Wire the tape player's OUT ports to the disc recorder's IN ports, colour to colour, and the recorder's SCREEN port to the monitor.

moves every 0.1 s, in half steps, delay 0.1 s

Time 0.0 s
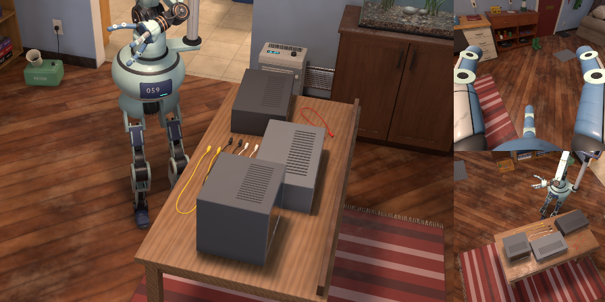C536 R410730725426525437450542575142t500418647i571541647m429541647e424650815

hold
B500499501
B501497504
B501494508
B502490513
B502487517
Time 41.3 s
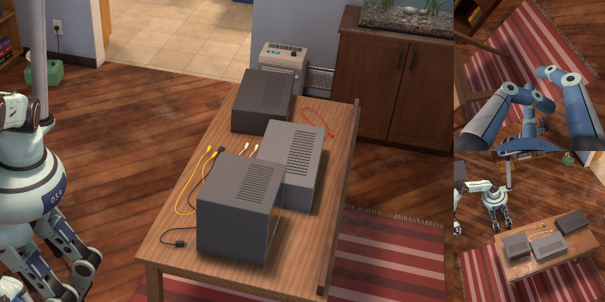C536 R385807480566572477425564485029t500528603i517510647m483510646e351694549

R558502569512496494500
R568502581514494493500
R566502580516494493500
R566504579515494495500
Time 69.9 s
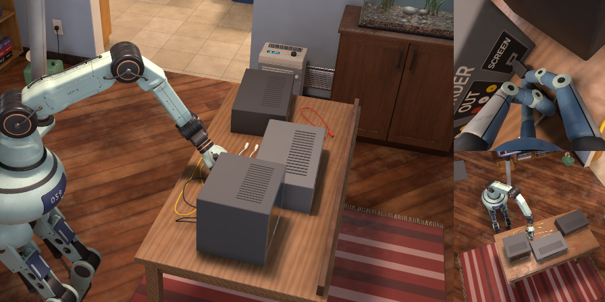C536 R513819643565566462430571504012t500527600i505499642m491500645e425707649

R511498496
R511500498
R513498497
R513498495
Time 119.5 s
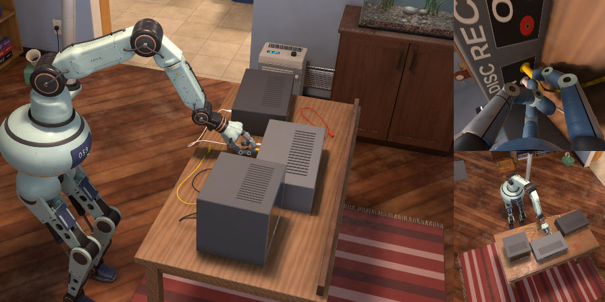C536 R532817693580560500451566556018t500528600i512507645m495509643e436705691

R505500497
R498502500t500500501
R498502500
Rt500500502
Ri492500497
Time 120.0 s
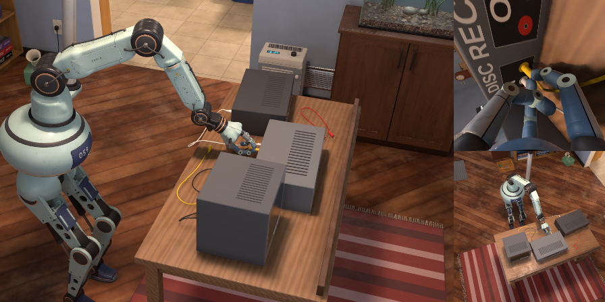C536 R532817693580560500451566556016t500528601i510505645m495507643e436705691

Rm508495495
Rt500500498i507504499m493504501
Rm492504499
Ri508504499
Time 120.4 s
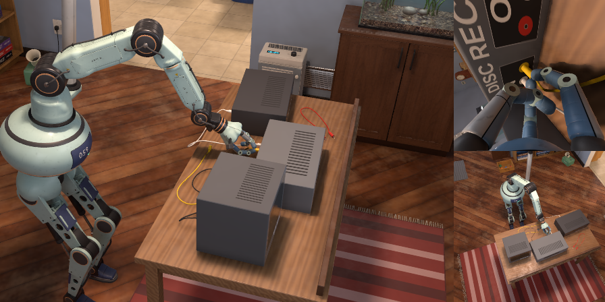C536 R532817693581559499451567556019t500528601i512506644m493507643e436705691

Ri507504501m490505502
Ri502502502m494502503
Rt500500501i499500503m497500504
Rm500498502
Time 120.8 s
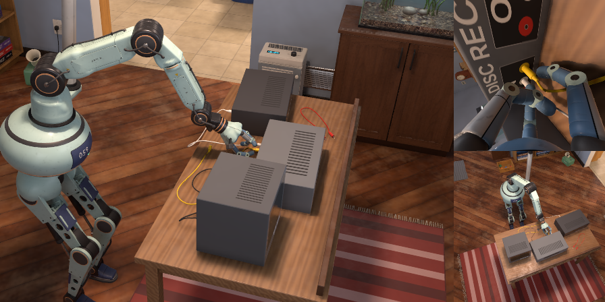C536 R532817693581559499451567556031t500528600i519510645m483512645e436705691

Rt500500502m501498501
hold
Ri499500500
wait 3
R477472501498494500500
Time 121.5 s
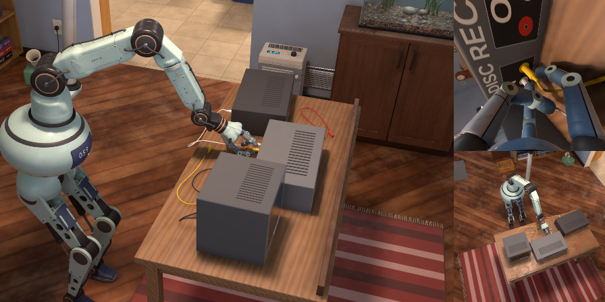C536 R532817693581559499451567556029t500528603i517510647m483510646e436705691

R455446500496486501500
R453450500494476501500
R463472500492470500500
R467482499490466500500
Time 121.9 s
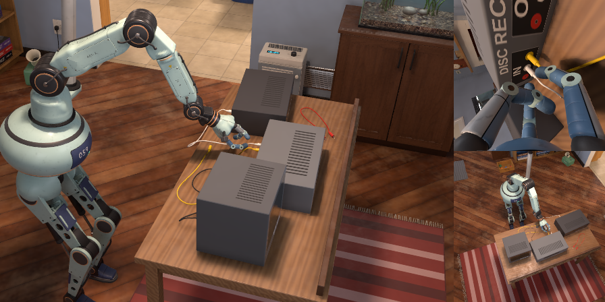C536 R524808693580559507445569547028t500528603i517510647m483510646e431696688

R465486500490464500500
R463490502490464500500
R461492501490464500500
R461494501490464500500
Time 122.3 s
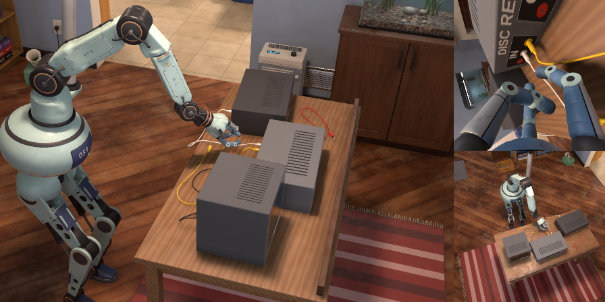C536 R516805694576560523435572525028t500528603i517510647m483510646e428691683

R463496502490464498500
R461500501490466498500
R460500503491466496500
R463500502491464496500
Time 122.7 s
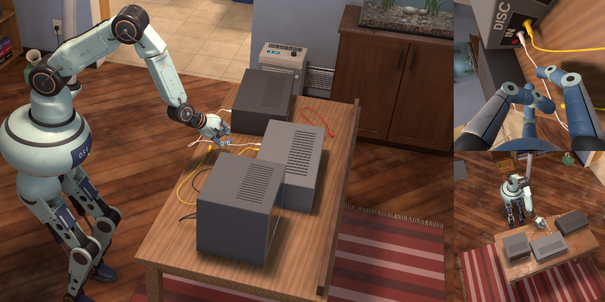C536 R507805695569562538433574502028t500528603i517510647m483510646e425688678

R461502501491464496500
R461500501493464496500
R461500501493466496500
R463500500491466494500
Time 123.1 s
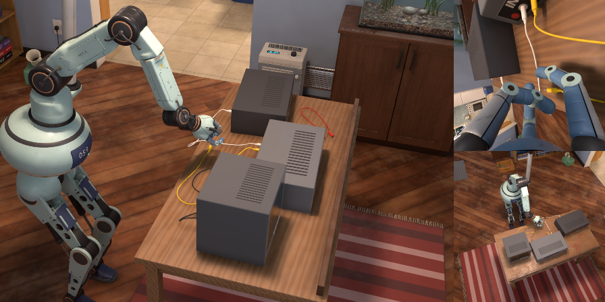C536 R498805696559562551438576479028t500528603i517510647m483510646e424687674

R464500498491466494500
R462500494493464494500
R463502490493464494500
R471508485493464494500
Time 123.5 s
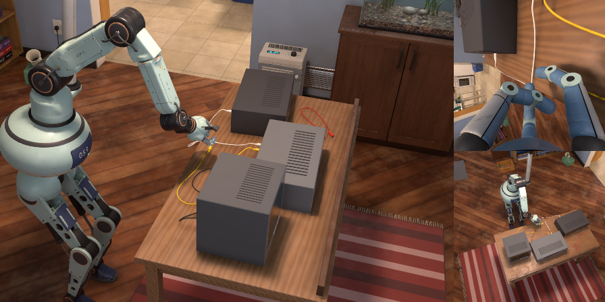C536 R489805695548563561450577460028t500528603i517510647m483510646e422687670

R477516485494466492500
R484526488494466492500
R492538498495466493500
R501552506495470495500
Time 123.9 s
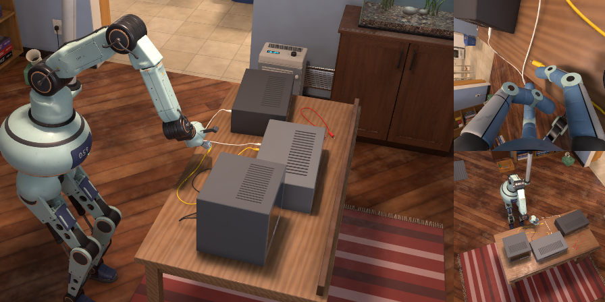C536 R484809693534564569467577445028t500528603i517510647m483510646e424691666

R504560509497478495500
R505540507498488498500
hold
hold
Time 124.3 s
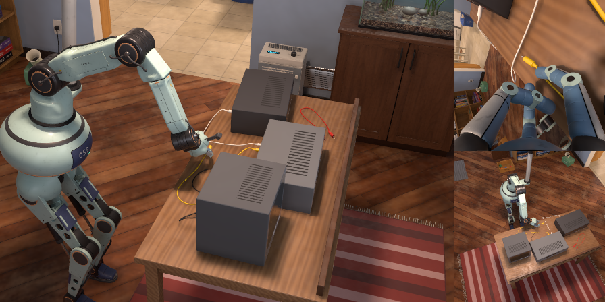C536 R484819694526564572478577440028t500528603i517510647m483510646e430701664

hold
R514516518498490500500
R527530535498480500500
R522532532498486500500
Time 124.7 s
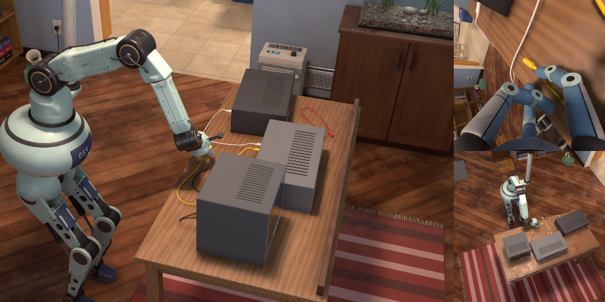C536 R486821697522565573481576438028t500528603i517510647m483510646e431703665

R507526514498494500500
R499516504
hold
Ri500502501m499503502
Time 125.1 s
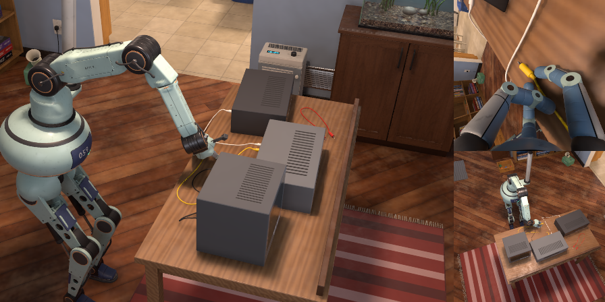C536 R488825700518565573484576436027t500528603i517508646m484508646e434709667

Ri500504501m499505503
Ri491498501m509498501
Ri483493491m517493491
Ri485493491m515494491
R502500500i490495492m511495492
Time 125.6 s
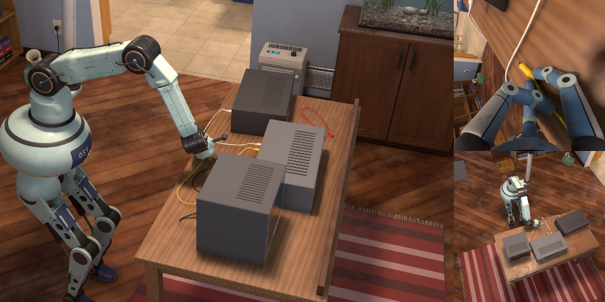C536 R488826700518566573484575436017t500528603i510506646m491505646e434709667

Ri492500495m510498495
Ri492501496m509500496
Rt500500498
Rt500500497i491500496m510498495
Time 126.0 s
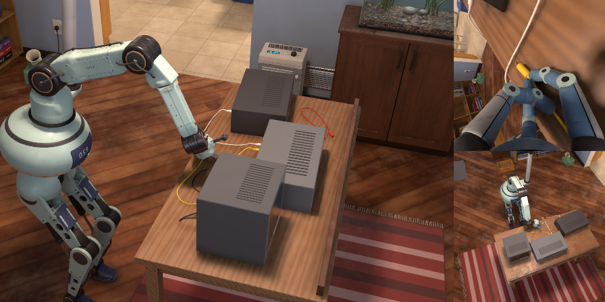C536 R488826700519566573484576436014t500528603i510503643m493503643e434709667

Rm510497494
Rm511497494
hold
hold
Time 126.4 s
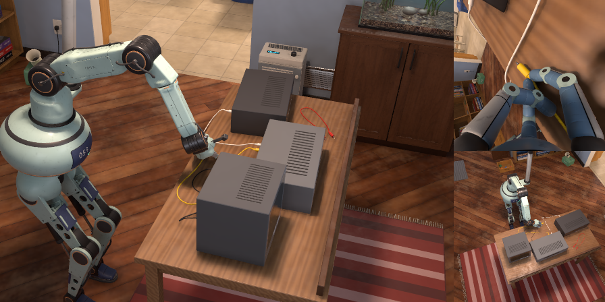C536 R488826700519566573484576436014t500528600i510503643m493503642e434709667

R500468502494510501500
R499436504487520503500
R497428505484524507500
R498438508482528508500
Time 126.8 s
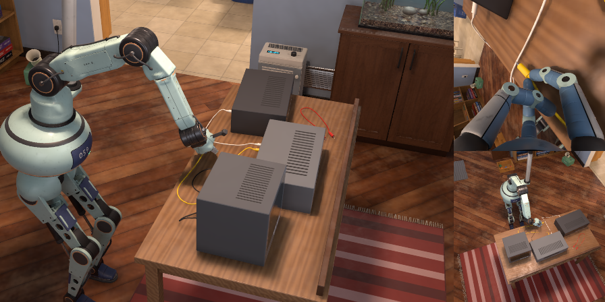C536 R488819700523569568478572434014t500528600i510503643m493502642e431700670

R502440517480530508500
R504442530480530506500
R505448550481532504500
R505458571483532504500
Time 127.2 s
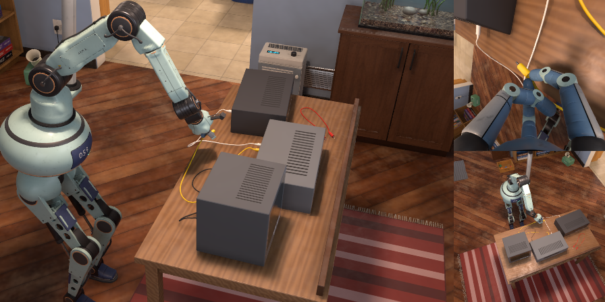C536 R489806703533579551460561432014t500528600i510503643m493502642e421683679

R506476583483532504500
R509490588483534502500
R510496592486534499500
R507500588488532497500
